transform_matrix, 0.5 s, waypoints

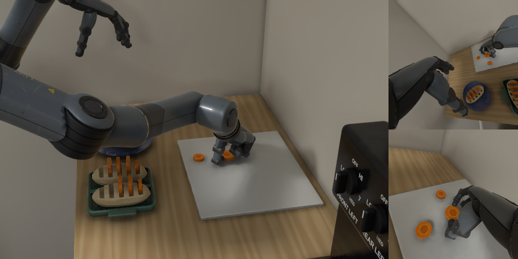R 725 -201 907, -6 22 -97, 99 16 -2, 21, tips 18 20 107, 26 72 109, 6 44 70, -13 40 62. L 505 6 1188, 0 0 -100, -100 0 0, 96, tips 17 13 122, 29 -106 123, 6 -107 125, -18 -107 121. Base. Camera 26 -1090 1637, 48 72 -50, 83 -56 0
right matrix: -0.148 0.987 -0.056 0.725 0.962 0.157 0.222 -0.201 0.228 -0.022 -0.973 0.907; gripper: 0.021; thumb: 0.018 0.020 0.107; index: 0.026 0.072 0.109; middle: 0.006 0.044 0.070; ring: -0.013 0.040 0.062
left matrix: 0.001 -1.000 -0.001 0.505 -1.000 -0.001 0.001 0.006 -0.001 0.001 -1.000 1.188; gripper: 0.096; thumb: 0.017 0.013 0.122; index: 0.029 -0.106 0.123; middle: 0.006 -0.107 0.125; ring: -0.018 -0.107 0.121
base: 0.000 0.000 0.000

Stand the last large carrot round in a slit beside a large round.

right matrix: -0.217 0.976 -0.038 0.711 0.970 0.219 0.104 -0.202 0.110 -0.014 -0.994 0.981; gripper: 0.018; thumb: 0.018 0.022 0.107; index: 0.026 0.069 0.109; middle: 0.006 0.044 0.067; ring: -0.013 0.041 0.061
left matrix: 0.001 -1.000 -0.001 0.505 -1.000 -0.001 0.001 0.006 -0.001 0.001 -1.000 1.187
